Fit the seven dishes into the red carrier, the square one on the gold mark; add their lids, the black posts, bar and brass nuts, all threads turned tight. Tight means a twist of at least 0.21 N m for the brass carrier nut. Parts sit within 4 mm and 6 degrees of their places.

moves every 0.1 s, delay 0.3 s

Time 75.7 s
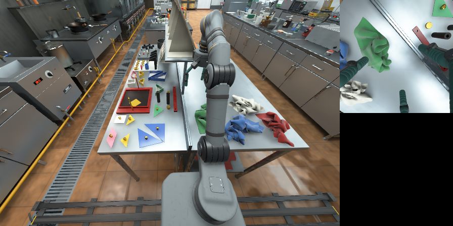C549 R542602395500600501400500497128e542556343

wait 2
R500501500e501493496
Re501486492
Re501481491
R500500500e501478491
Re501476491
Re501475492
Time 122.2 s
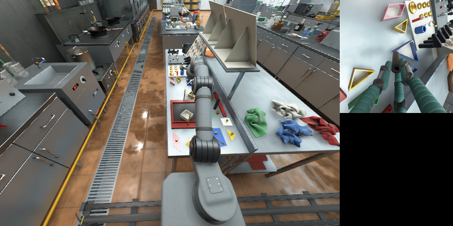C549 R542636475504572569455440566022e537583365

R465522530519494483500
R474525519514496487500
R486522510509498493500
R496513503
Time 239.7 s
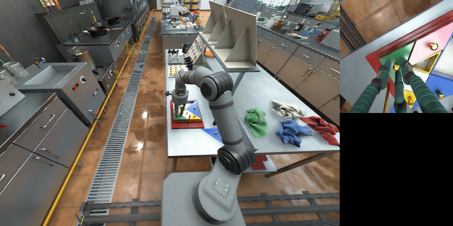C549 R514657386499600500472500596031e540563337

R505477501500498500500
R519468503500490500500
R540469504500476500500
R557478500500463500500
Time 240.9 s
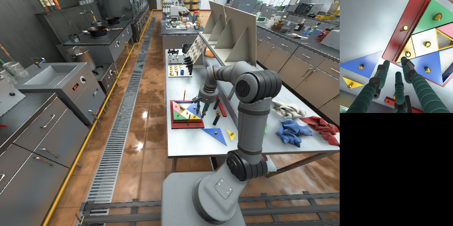C549 R555646375499600501402499522033e565552320

R531520475499476500500
R519514488499489499500
R508506497
hold
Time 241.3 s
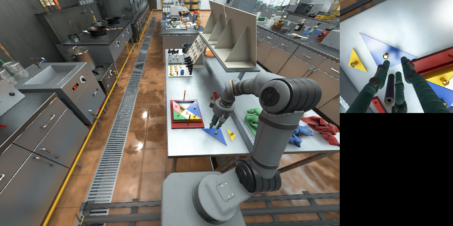C549 R573655357500600501410500456033e575550307

R500499500500500500500
hold
hold
R499512500
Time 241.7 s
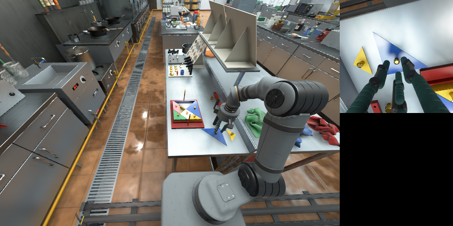C549 R578659354500600500415500447033e577551306

R499523500
R500523500
R500515500
R500507500
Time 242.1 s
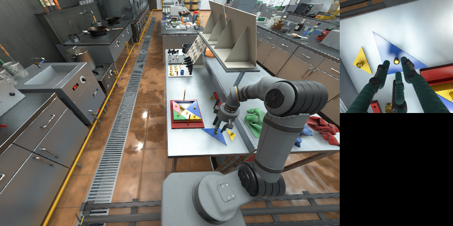C549 R578660354500600500415500447033e577551307

hold
hold
hold
R500499499500500500474
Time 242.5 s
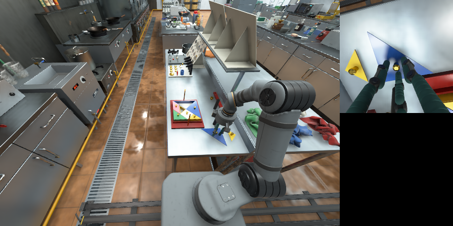C549 R578668354500600500415500447033e577554311

hold
R500500500
hold
hold
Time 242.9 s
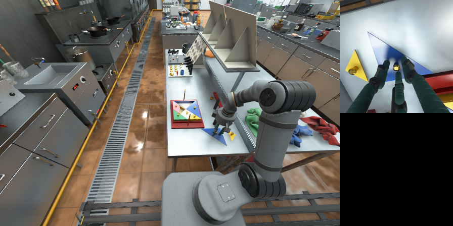C549 R578667354500600500415500447032e577554311

hold
hold
hold
R499491500500501500500
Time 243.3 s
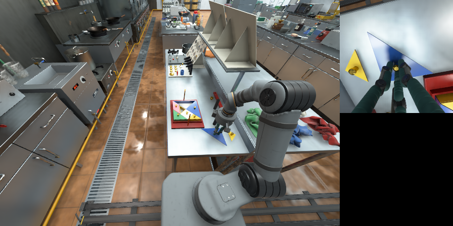C549 R578668354500600500415500447016e577554311

R499475501500503500500
R495457504500510500500
R488444509500521500500
R478441516499532499500
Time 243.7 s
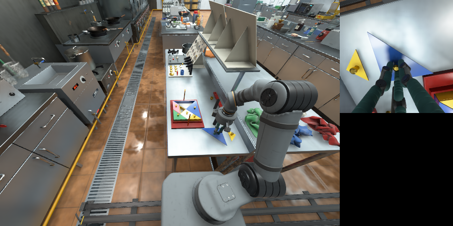C549 R578665354500600500415500448015e577553310

R469447524499540500500
R462456534499545500500
R458466541500547500500
R456477547500547499500
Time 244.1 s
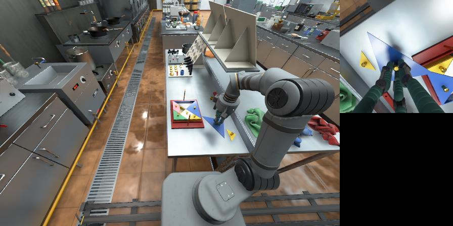C549 R571642359500600501402500481015e574548303

R456486551500547499500e472516549
R458494555501547500500
R461502558502547500500
R465511559501547500500
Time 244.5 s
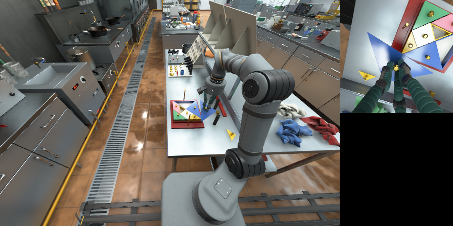C549 R554628376500600500412500548015e565549316

R468520559501547500500
R474530555502546500500
R480541549502544499500
R486544537502535500500
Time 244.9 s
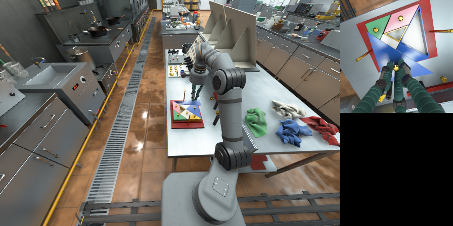C549 R538630400499600499463501593015e552560341

R492540522502521500500e496529516
R497526510502509500500
R500511503
hold
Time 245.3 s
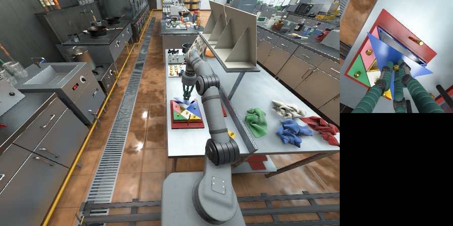C549 R531647418499600500519500598015e542577359

hold
R500500500
R500504500
R500512500499501499500
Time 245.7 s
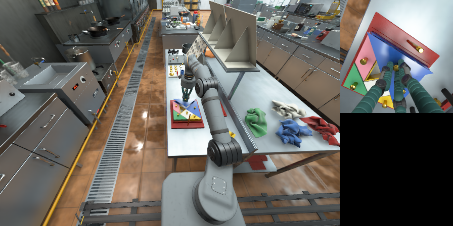C549 R530651420499600501523499597015e542581361

R500515500
R500511501
R500506500
hold
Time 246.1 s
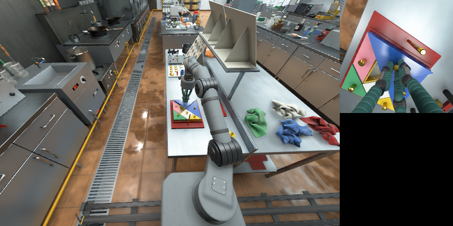C549 R530655420500600500524500597015e541583362

hold
hold
R500501500500500500517
hold
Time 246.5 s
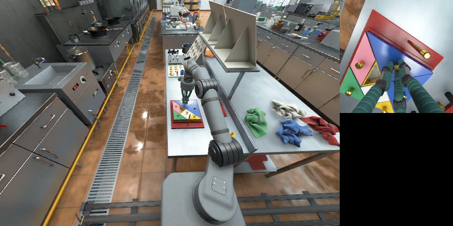C549 R530657420500600501524499597015e542584362

hold
hold
hold
hold
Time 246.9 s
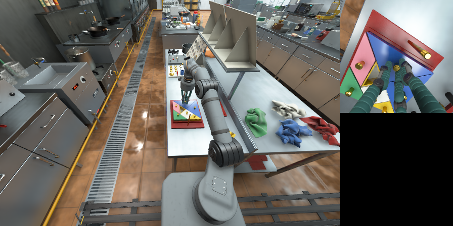C549 R530657420500600501524499597026e542584362

R500491500
R500474500
R504468489500498500500
R511476469500495500500
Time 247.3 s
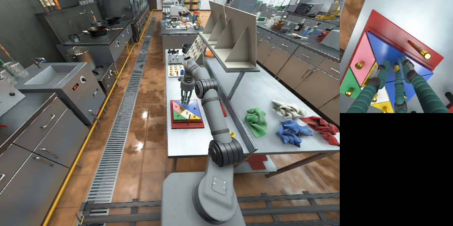C549 R530657420500600500524500597033e542584362

R520485453499492500500
R528491445499484500500
R532496442499477500500
R538499442499474500500
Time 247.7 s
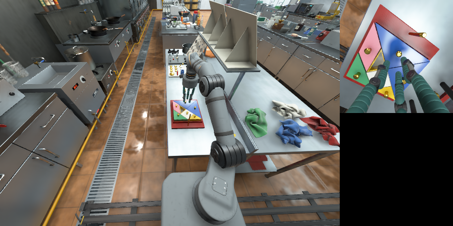C549 R534646411500600501519499598033e544575355

R543499444498473501500
R547501448498472501500e534483454
R549503452498472500500
R553504455498472500500
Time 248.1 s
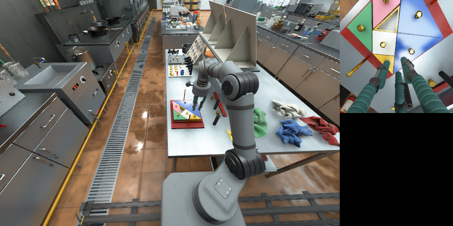C549 R548644387501600502486498599033e558560333

R555505460499472501500
R559508465499472500500
R561511468499473500500
R560517473499474500500
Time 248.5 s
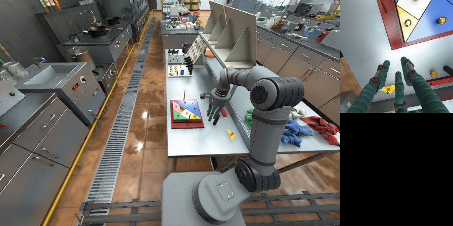C549 R569645367500600501447499585033e572553313

R556522478499476500500
R541524485499484500500
R524521492499492499500
R510513497
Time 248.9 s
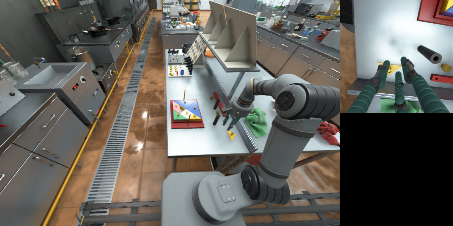C549 R595651354500600501418499557033e583551303

hold
hold
hold
hold
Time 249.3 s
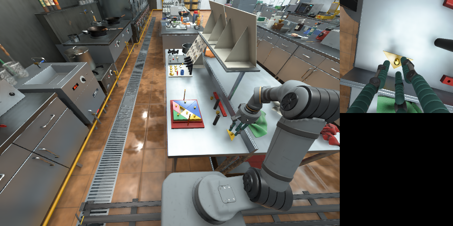C549 R605659351500600500412500548033e590554303

hold
hold
R499500500
hold
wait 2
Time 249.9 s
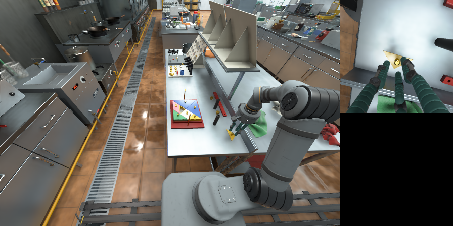C549 R604659351500600500412501548033e589554303

R501503501
R501508502501499501500
R501514502
R500518500
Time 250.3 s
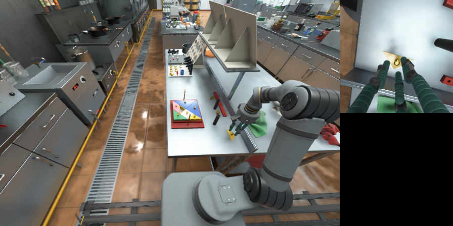C549 R604659351500600500412501548033e589554303

R500516500e503509503
R500511500
R500505499
hold
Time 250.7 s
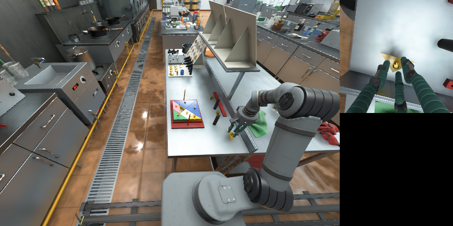C549 R604665351499600500412499547033e591556306

R500500500
hold
hold
hold
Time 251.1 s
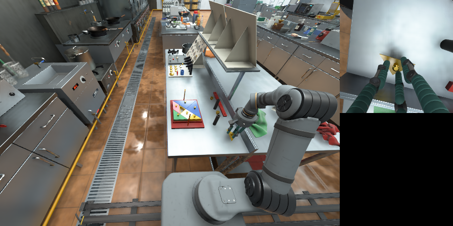C549 R604667351500600500412499547033e591558306

R500500500500500500475
hold
hold
hold
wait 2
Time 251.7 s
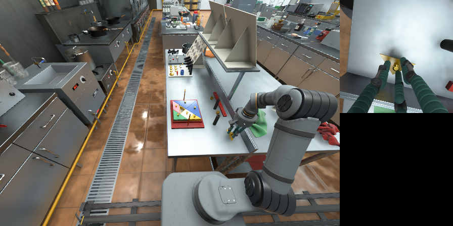C549 R604667351500600501412499547026e591558306

hold
hold
R496494501
R488483501
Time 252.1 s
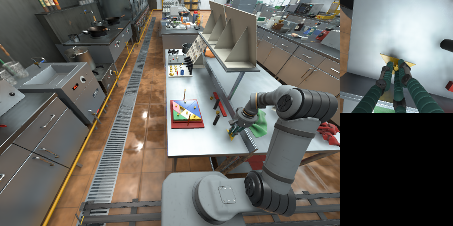C549 R604667351500600501412499547015e591558306

R474473504
R458469508
R447470513
R444474517
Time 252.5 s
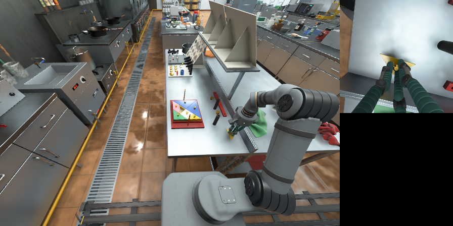C549 R602664351499600501412499547015e589556305

R444477521
R445480525
R445483528
R446486531
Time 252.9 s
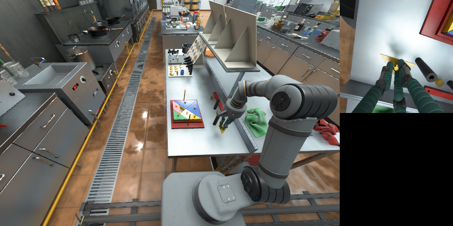C549 R582651357500600501412499547015e579551304

R447488535
R449491538501500500500
R451496540
R453500543e469521540
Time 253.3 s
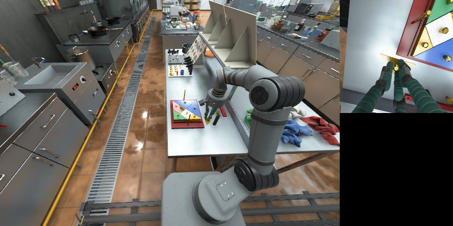C549 R558643368499600500412499547015e568552314

R455506545
R460514545
R468520538
R480523526
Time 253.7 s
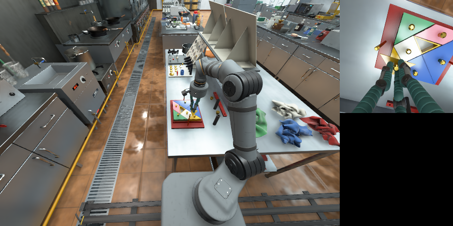C549 R537641386500600500412500547015e555558331

R491518513
R498508505
R501501501502500501500
hold
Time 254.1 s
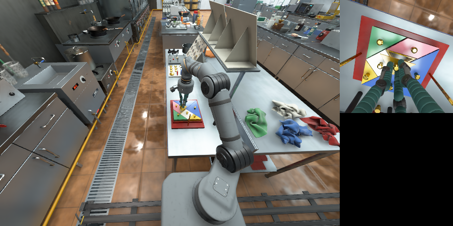C549 R523649401500600499412500547015e543569346

hold
hold
hold
hold
